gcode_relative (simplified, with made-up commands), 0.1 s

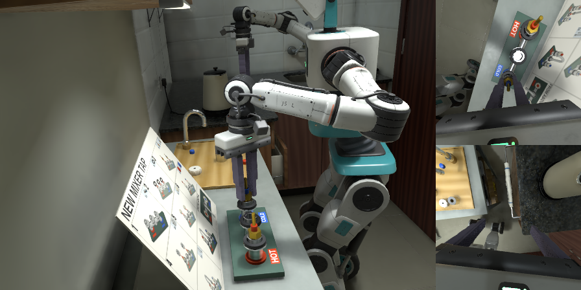R 400 -240 1070, 0 0 -100, 0 -100 0, 128. L 305 538 935, 0 0 -100, 71 70 0, 24. Base. Camera 188 1274 1367, 22 -90 -37, -98 -20 -9

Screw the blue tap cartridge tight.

T2 G91 G1 X0.0 Y0.0 Z0.0 A0.0 B0.0 C0.0 S20.7
